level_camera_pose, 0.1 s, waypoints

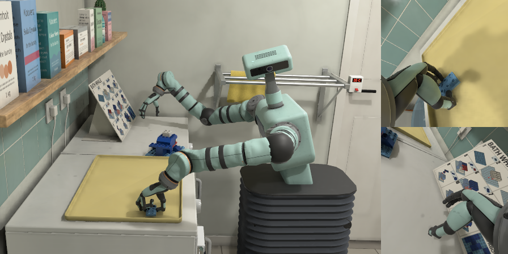R -183 601 2106, 1 100 0, -85 1 -53, 64, tips 13 1 104, 18 78 105, 3 78 105. L -102 671 1231, 0 100 0, 100 0 4, 16, tips 15 -19 91, 14 -58 92, 5 -37 55. Base. Camera 1527, 1 30 95, 100 -4 0
R454650776501600500415501447064t500500500i500500500m500500500 L475668558500600500600500504016t500500500i500500500m500500500 B500500500

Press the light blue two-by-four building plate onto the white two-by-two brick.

R454650777501600500415501447064t499500500 L475654563500600500600500492002t500494498i501509497m500499498
